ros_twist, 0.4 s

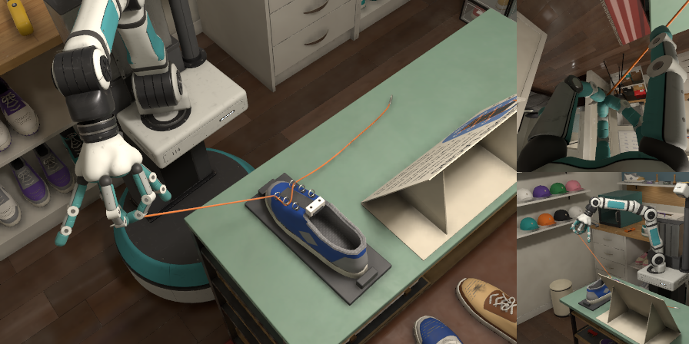R 546 -328 332, 50 -28 -82, 86 13 49, 3, tips 0 -8 133, 96 -31 142, 7 8 134, -6 9 134, -100 -33 140. Base. Camera 1087 -420 1114, -48 33 -81, 66 75 -8

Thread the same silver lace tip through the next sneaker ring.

twist: {linear: {x: -0.003, y: -0.059, z: 0.045}, angular: {x: 0.01, y: -0.08, z: -0.12}}
gripper: {position: 0.000}
thumb: {thumb_x: 0.000, thumb_y: 0.000, thumb_z: 0.000}
index: {index_x: 0.000, index_y: 0.000, index_z: 0.000}
middle: {middle_x: 0.000, middle_y: 0.000, middle_z: 0.000}
ring: {ring_x: 0.000, ring_y: 0.000, ring_z: 0.000}
little: {little_x: 0.000, little_y: 0.000, little_z: 0.000}
cmd_vel: {linear: {x: 0.000, y: 0.000}, angular: {z: 0.000}}
